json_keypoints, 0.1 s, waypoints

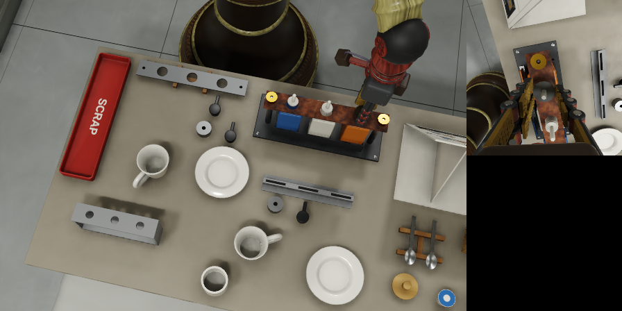R 401 534 161, 0 0 -100, 97 24 0, 34. Camera 965 582 1221, -29 -19 -94, -57 82 0
{"arm": {"points": [402.0, 534.2, 280.9, 375.3, 528.1, 161.0, 427.5, 540.8, 160.8]}}

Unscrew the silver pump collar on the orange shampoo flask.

{"arm": {"points": [401.2, 533.1, 280.4, 383.2, 517.6, 160.4, 418.8, 550.0, 160.5]}}
